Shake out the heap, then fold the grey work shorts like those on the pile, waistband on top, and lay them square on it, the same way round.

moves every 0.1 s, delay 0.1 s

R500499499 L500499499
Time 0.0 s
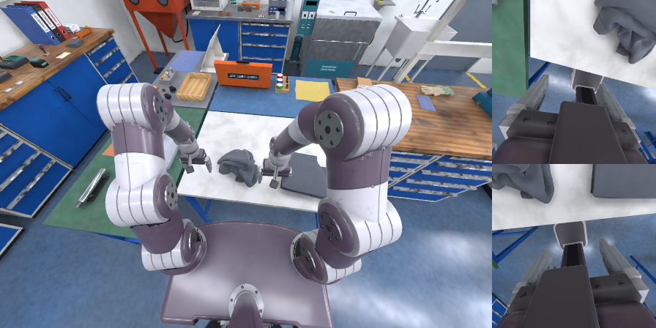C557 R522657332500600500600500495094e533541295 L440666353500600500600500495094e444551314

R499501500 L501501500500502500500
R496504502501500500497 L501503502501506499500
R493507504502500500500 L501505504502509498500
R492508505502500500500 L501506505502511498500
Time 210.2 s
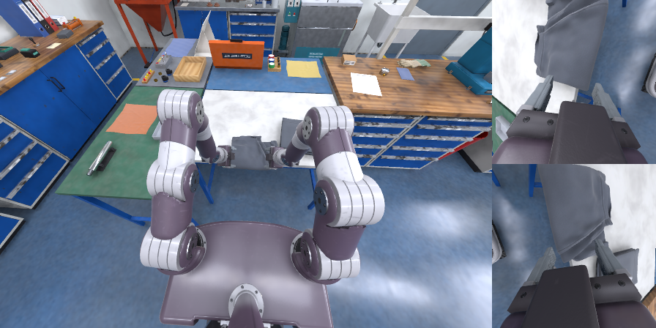C557 R522678376472579555505444583078e540568319 L479679378534579552496556417078e457565332

R502510489514500499500 L499510490514500500500
R502511490515500498506 L500511490514500500505
R502513490515501498500 L500512491515499500500
R502513490514501499505 L499513491515499500505
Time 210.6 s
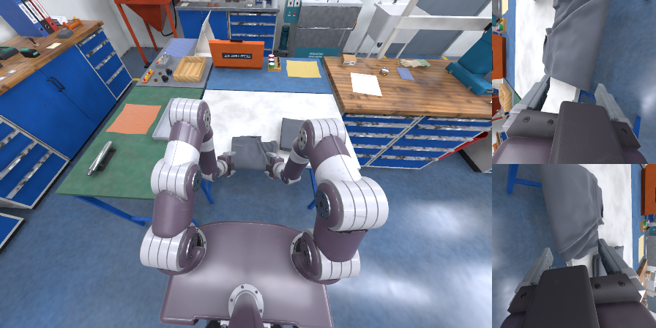C557 R523683371474565571504427568089e539576319 L478683373533566568496572431089e459576337

R502512492514501499500 L499513493515499500500
R501512494514501499500 L500512495514499499500
R501512495513501499500 L501512495513500499500
R501512496513500499500 L501512496513500499500
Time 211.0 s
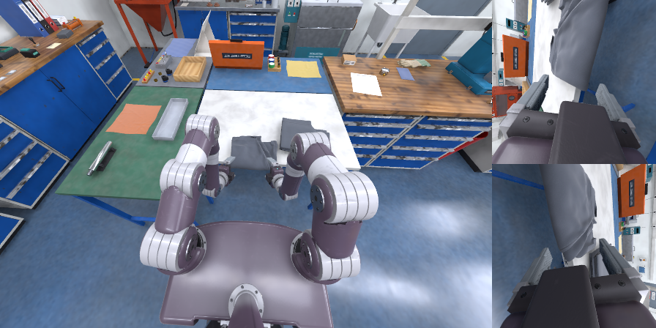C557 R524689368477547585503413549094e537595321 L477689370532548582497587450094e462598342

R500512496512500499500 L500512497513499499500
R500512496512501500500 L499512497512499499500
R501512496511501500500 L500512497511500499500
R501512497511500499500 L500512497511500499500e499531484
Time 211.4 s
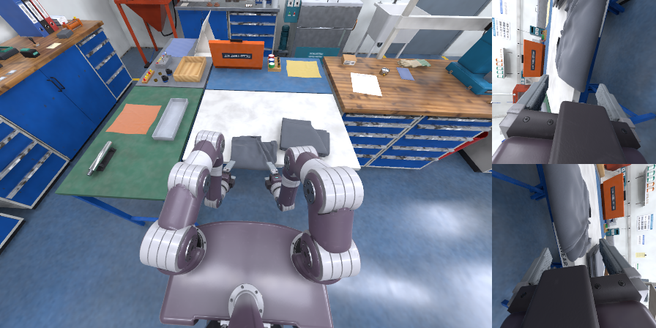C557 R524694367478533592502406534094e536607322 L477694369531533589498594465094e464611343

R501511497510500499500 L500512497510500500500e496522466
R501511497509501500500 L500511497509500500500e493516453
R500511498509501500500 L499510497508499500500
R500510498508500499500 L499510497508499500500
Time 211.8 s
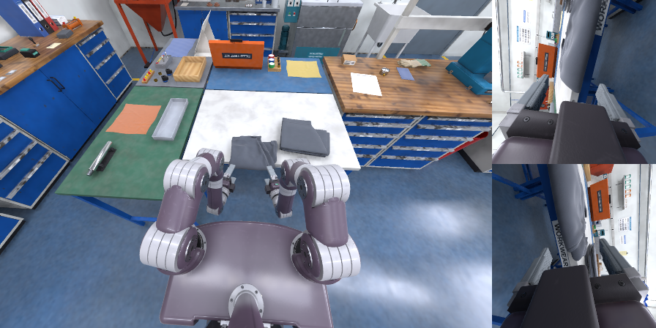C557 R524700366479517596501402518094e535624320 L477699369532516593499599483094e462624328

R500509499507500499500 L499511499507500500500
R501508499506500500500 L499509499506500500500
R501504499504500500500 L500504498
L500501498
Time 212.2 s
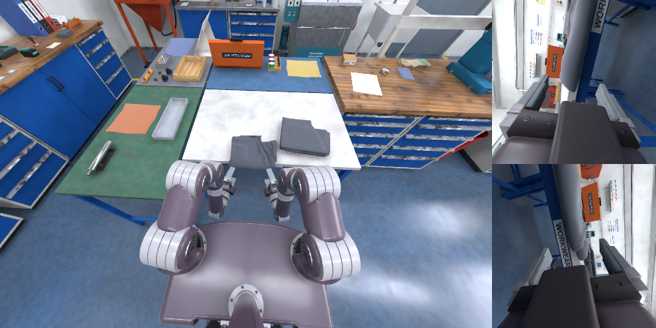C557 R525703366479508597500400508094e536631318 L477703368531507595500600493094e461632326

hold
hold
R499499503 L500499503
R499498507 L500498507
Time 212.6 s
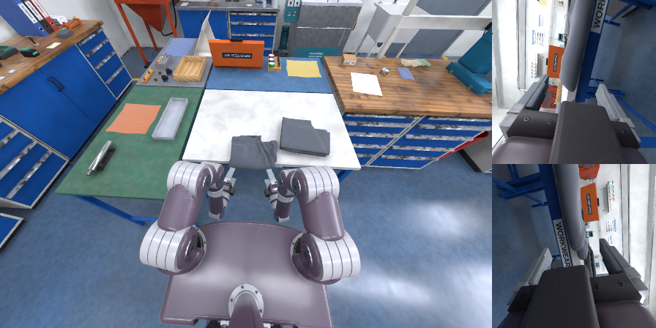C557 R525704366479507598500400507094e536632319 L477704369531507595499600493094e461632326

R500497510 L500497510
R500497512 L500497512
R499497513 L500497514
R499497514 L500497515
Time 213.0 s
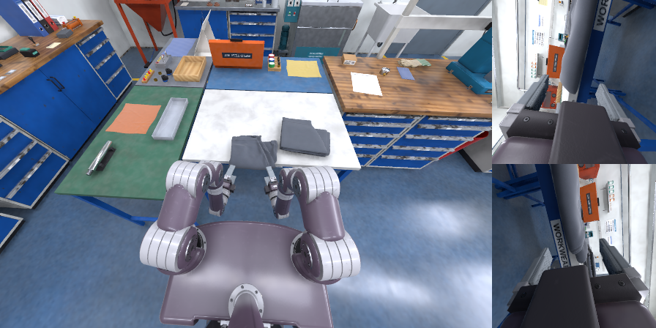C557 R524703370479507598500400507094e536631320 L477703373531507595499600493094e461631327

R499496514 L500497515
R500496514 L500497514
R500496514 L500496514
R499497512500500500486 L500496512500500500486
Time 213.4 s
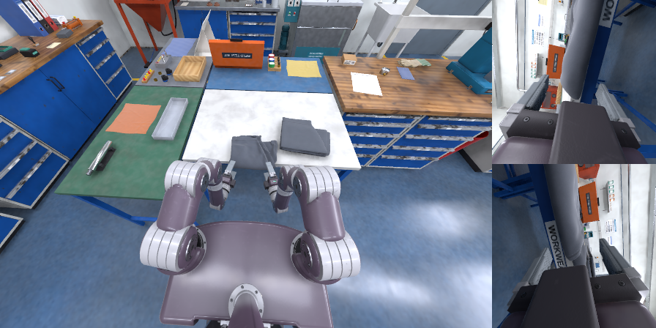C557 R524702378479507598500400507094e537629322 L477702381531507595500600493094e459629329

R499497510 L500497510
R500498508 L500498508
R500498504 L500498504
hold
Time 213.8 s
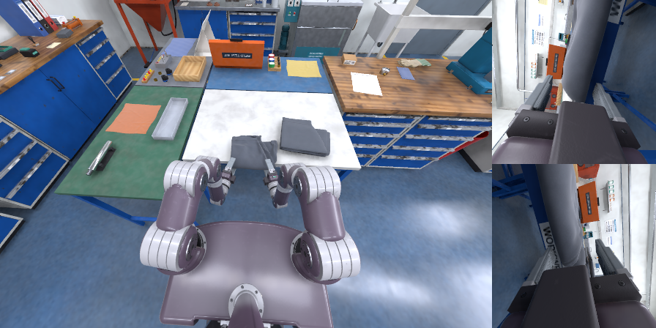C557 R524701382479506598500400507080e537629323 L477701385531507595500600493080e459628330

hold
R500499499500500500472 L500500499500500500472
hold
hold
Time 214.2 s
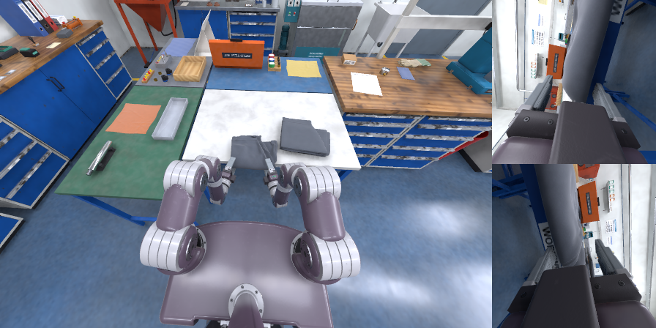C557 R524701382479507598500400507052e537628323 L477701385531507595500600493054e459628330

hold
R500499499500500500476 L500499499500500500476
hold
hold
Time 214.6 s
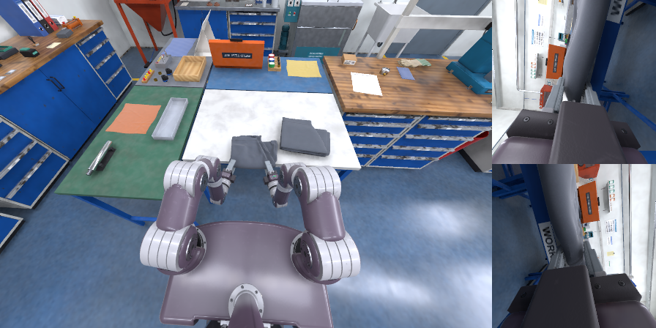C557 R524701382479507598500400507028e537628323 L477701385531507595500600493028e459628330

hold
R500499499500500500490 L499499499501500500490
R500499499500500500490 L499499499501500500490
R500499500500500500491 L500499499500500500491
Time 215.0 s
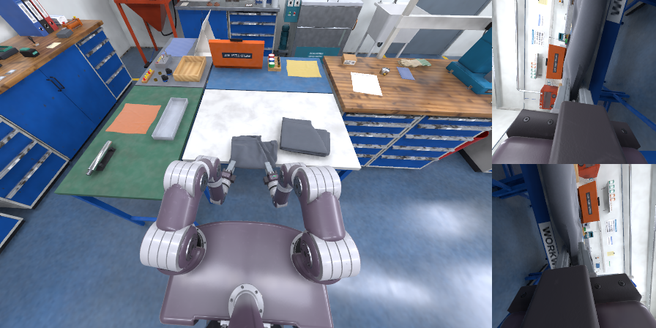C557 R524701382479507598500400507018e537628323 L477701385531507595500600493019e459629330

R500499500501500500491 L500498499500500500491
R500499499501500500493 L500499499500500500491
R500499499500500500494 L500499500500500500494
R500499499500500500495 L500499500500500500494
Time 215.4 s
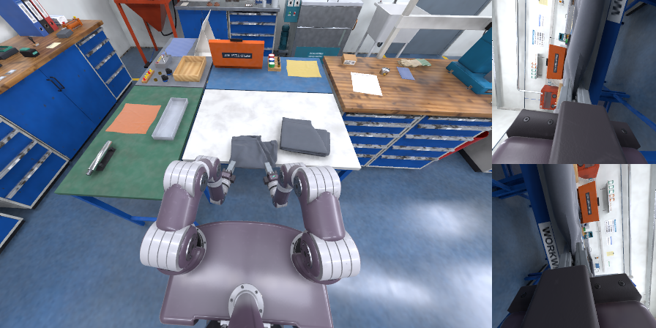C557 R524701382479506598500400507010e537629323 L477701385531507595499600493012e459629330

R500499499500500500495 L500499499500500500495
R500499499500500500495 L500499499500500500495
hold
hold
hold
